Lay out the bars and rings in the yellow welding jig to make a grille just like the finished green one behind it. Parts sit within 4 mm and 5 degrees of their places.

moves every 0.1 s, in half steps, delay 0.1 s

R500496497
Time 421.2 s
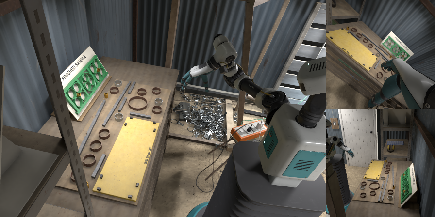C541 R553663474500600500400500510096t515488623i521606624m504606625r487607622l472604602e614668514

hold
Ri501500500r500489501l500498501
Ri502500500m501500500r500458494l502476507
Rm502500500r502436467l506446496
Rm502500500r503448447l507438468
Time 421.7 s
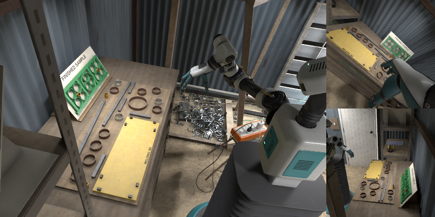C541 R553663474500600500400500510096t515488623i522605624m504606625r487579621l473590608e614668514

Ri501500500r502475456l504461454
Rl502488462
hold
Rr500501495l501500494
R500490494r500500498l500500498e507492502
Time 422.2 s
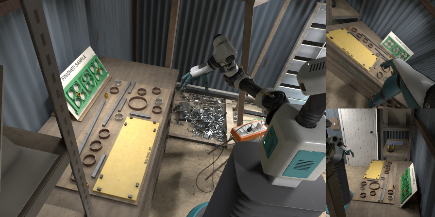C541 R553663474500600500400500510096t515488623i524605624m506606625r490539571l479539561e614668514

R500478494r500500498e507480502
R500460494r500500498e508464500
R502446496r500500498e508452500
R500438494e499450496
R499436496r500501499e495452494
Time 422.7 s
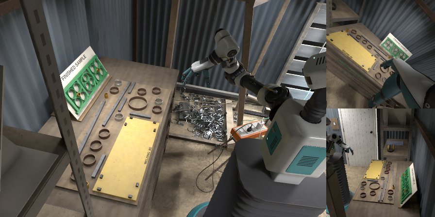C541 R553655474500600500400500510096t515488623i524605624m506606625r490540567l478539560e613663514

R499440496e500450497
R499448496e511450503
R500450497e513450502
R499452499e511452503
R499458496e515454505
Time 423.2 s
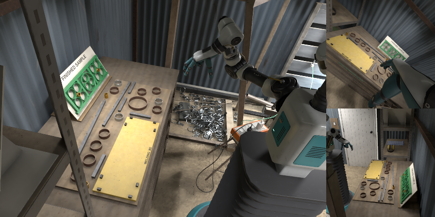C541 R553641474500600500400500510096t515488623i524605624m506606625r490540566l478539560e611652512

R499470496e528456509
Re525470509
hold
hold
hold
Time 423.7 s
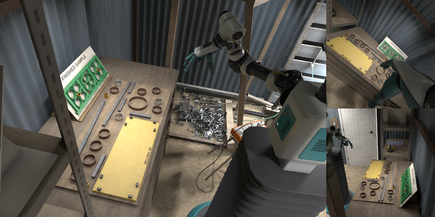C541 R553637474500600500400500510096t515488623i524605624m506606625r490540566l478539560e614644513

hold
R497494494t500501500i500499500m500499500
R496498487492500500500t500512501i500485501m500488500
R494502479480502497500i500485501
R490506469466504493500t500514501i500487500m500488500
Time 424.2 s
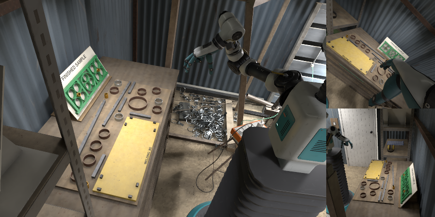C541 R553637473500600496400501510089t515494624i524596626m506600625r490540566l478539560e613645512

R486508459455506493500t500511500i500489500m500488500
R482508451442510488500t500512500i500488500m500488500
R480504447435514484500t500513500i500488500m500488500
R479498448430518481500t500512500i500488500m500488500
R477492455427520478500t500510500i500488500m500488500
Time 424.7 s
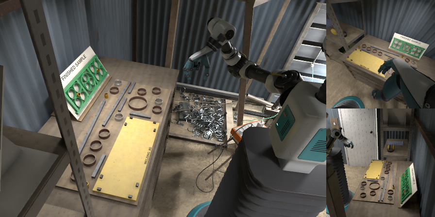C541 R549639461508588453402516514052t515513624i524578625m506582625r490540566l478539560e613650511

R477488464427522475500t500509500i500493500m500488500
R475484474429524474500t500509500i500495500m500495500
R472480482429526471500t500503500i500497500m500495500
R469478491429526468500t500504500m500497500
R467478500433526467500t500502499m500497499
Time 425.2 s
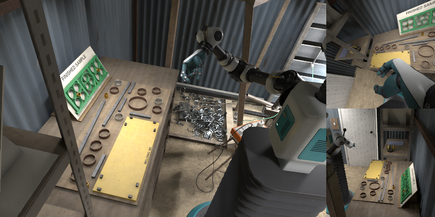C541 R543635453508542410413547514028t515525625i524567625m506569626r490540566l478539560e616656509

R466482510436526467500t501511497i499494498m500494498r500500498l501500498
R463484519435528465500t500503499i500498499m500498499r500499500l501500500
R461486529436528464500t500508498i500496499m500496499r500500498l500500498
R459490538437528463500t499494502i501503501m500502501r500500501l500500501
R458496545436528461500t500501500i500500501m500499500r500501500l500500499
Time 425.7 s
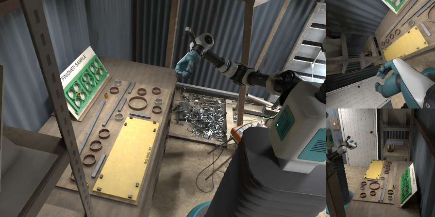C541 R532629459487483402435576495016t515532623i524563624m506563624r490540565l479539558e621662508

R456504555436528461500t500495502i500503501m500503501r500500502l500500501
R456510561436528461500r500500501
R457518571435530460500i500502500
R459526577435530460500
R462534582436530461500
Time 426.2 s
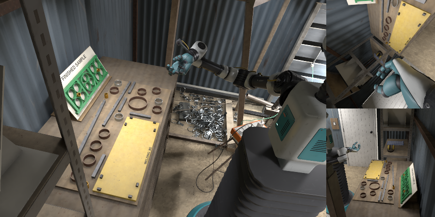C541 R521631474456448427456583467023t515527625i524566625m506566625r490540566l478539559e624666506

R465542585437528463500
R470552591436530461500
R474562595436530461500
R483566593439530464500
R489566585443528469500
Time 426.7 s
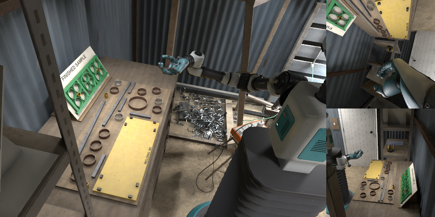C541 R512643499424440474469568433024t515527625i524566625m506566625r490540566l478539559e630670505

R495558571453524473500
R500550558462520480500
R500536541474514486500
R501526527482510490500
R501510513
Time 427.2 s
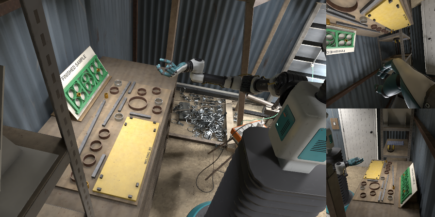C541 R510657516412452507468548419024t515527625i524566625m506566625r490540566l478539559e634672504

R500502503496502498500
hold
hold
hold
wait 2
R503492494
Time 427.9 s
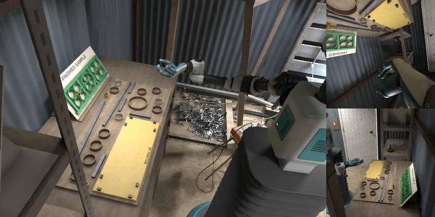C541 R510658517412454509467546418024t515527625i524566625m506566625r490540566l478539559e634673503

hold
hold
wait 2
R500496497
R497494497503504503500
R497490497504506504500
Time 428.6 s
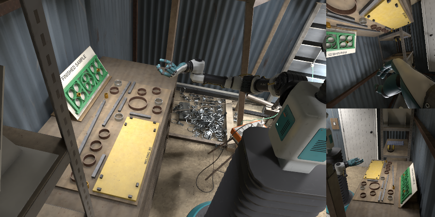C541 R510658517412454509467546418024t515527625i524566625m506566625r490540566l478539559e635672504

R496486498505510509500
R496484501507512510500
R496486504507516510500
R495490510503520509500
R495498518496524504500
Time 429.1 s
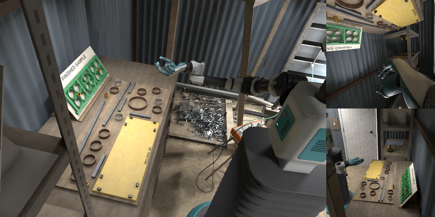C541 R509655518417447516455547424024t515527625i524566625m506566625r490540566l478539559e635674503

R496508528484528498500
R496520537473530492500
R497536544465532486500
R501552545458532482500
R506566541455532479500
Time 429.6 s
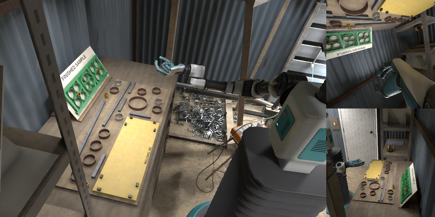C541 R509661528422457545440537429024t515527625i524566625m506566625r490540566l478539559e637677500

R512582536453530473500
R516592529450530470500
R521598519443530469500
R524596513429534471500
R522580509420536476500
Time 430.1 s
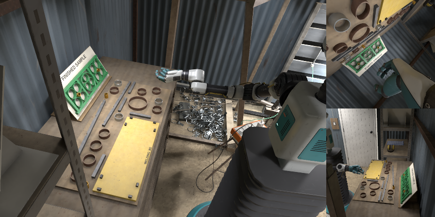C541 R513685538432502574428521434024t515527625i524566625m506566625r490540566l478539559e638681497

R520562509417538485500
R520548506421540492500
R520542501425542494500
R520536495428544494500
R520532489431544494500
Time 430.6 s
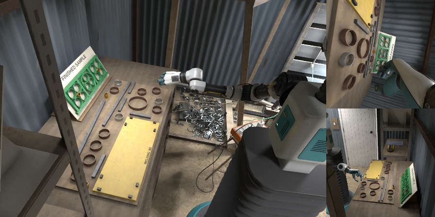C541 R519702539461559570410491457024t515527625i524566625m506566625r490540566l478539559e635682496

R520528486435544495500
R520526484439544494500
R519522482445544494500
R518518481448542494500
R516516479453540494500
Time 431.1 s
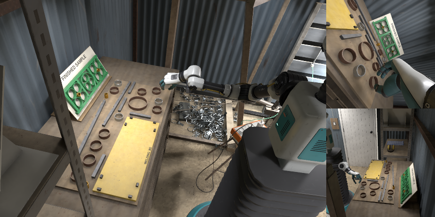C541 R524711535486591540401484501024t515527625i524566625m506566625r490540566l478539559e632682496

R516512479459538495500
R515508481465534495500
R513506482469530496500
R510502485475526496500
R507502487479522495500
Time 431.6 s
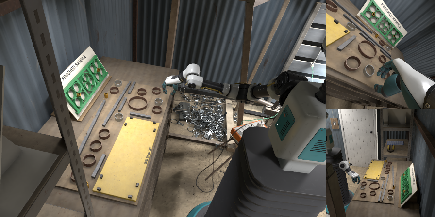C541 R528715530497599511406493534024t515527625i524566625m506566625r490540566l478539559e629682495

R507500490483518497500
R506500492489514497500
R504498493493508498500
hold
hold
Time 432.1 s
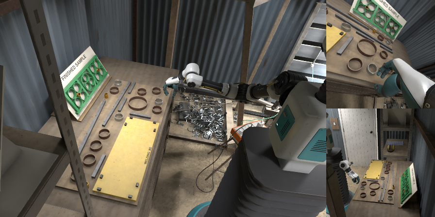C541 R530715528500600500411500546024t515527625i524566625m506566625r490540566l478539559e628682495

R501496499
B503498502
B511494507
B520489514
B528484519
B535480524
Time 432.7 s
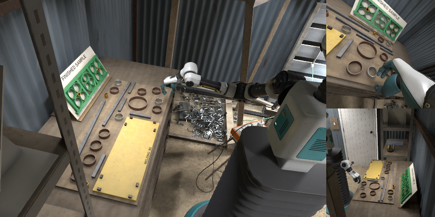C541 R524714528499600500410499544024t515527625i524566625m506566625r490540566l478539559e622681498

B541477528
B544475531
B546474532
B547474532
B546475531
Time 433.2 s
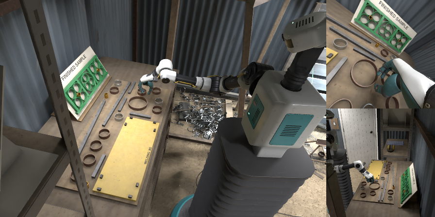C541 R485715530500600500406500533024t515527625i524566625m506566625r490540566l478539559e583681512

B542477529
B537479526
B530483521
B522487515
B513492509
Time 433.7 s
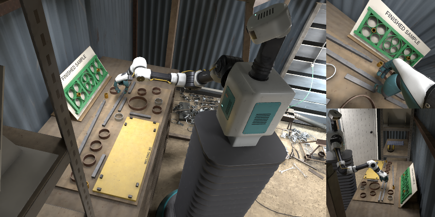C541 R454716527500600500403500525024t515527625i524566625m506566625r490540566l478539559e559681518

hold
hold
hold
hold
hold
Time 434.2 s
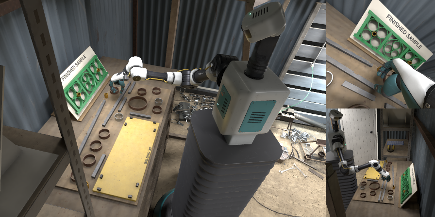C541 R451715526500600500403500523024t515527625i524566625m506566625r490540566l478539559e553681519

hold
hold
hold
hold
R503498497
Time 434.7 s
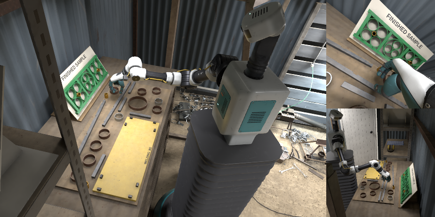C541 R450715527500600500403500523024t515527625i524566625m506566625r490540566l478539559e553681519

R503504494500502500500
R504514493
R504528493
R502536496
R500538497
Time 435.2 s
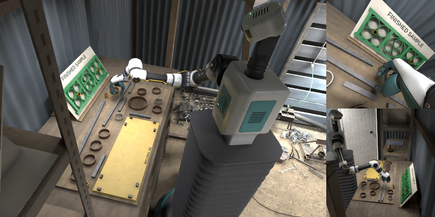C541 R451718526500600500403500524024t515527625i524566625m506566625r490540566l478539559e554683517

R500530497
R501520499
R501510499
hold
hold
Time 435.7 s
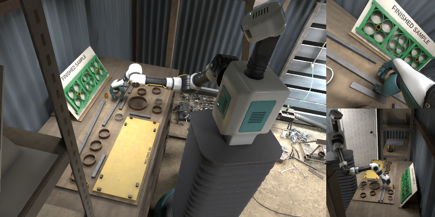C541 R450726526500600500403500524024t515527625i524566625m506566625r490540566l478539559e554686514

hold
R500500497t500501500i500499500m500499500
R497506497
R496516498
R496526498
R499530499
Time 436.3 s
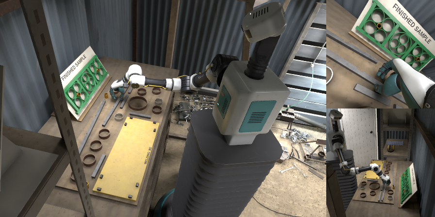C541 R450728526500600500403500524022t515528625i524565625m506565625r490540566l478539559e554687513

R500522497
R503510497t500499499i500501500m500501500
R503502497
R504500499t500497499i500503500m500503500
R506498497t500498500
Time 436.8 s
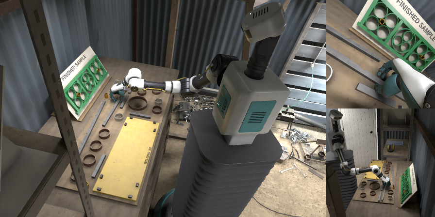C541 R450733526500600500403500524023t515527624i524566625m506566625r490540566l478539559e553688510

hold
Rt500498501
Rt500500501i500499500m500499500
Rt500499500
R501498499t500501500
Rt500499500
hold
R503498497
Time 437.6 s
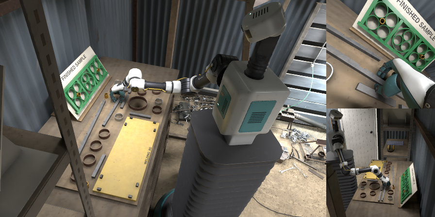C541 R450733526500600500403500524025t515527624i524567625m506567625r490540566l478539559e554688511

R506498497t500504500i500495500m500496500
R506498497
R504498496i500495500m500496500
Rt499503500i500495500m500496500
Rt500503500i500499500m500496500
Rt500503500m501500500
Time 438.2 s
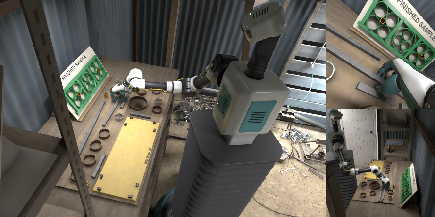C541 R451733525500600500403500524016t515531624i524562626m506563625r490540566l478539559e555689511

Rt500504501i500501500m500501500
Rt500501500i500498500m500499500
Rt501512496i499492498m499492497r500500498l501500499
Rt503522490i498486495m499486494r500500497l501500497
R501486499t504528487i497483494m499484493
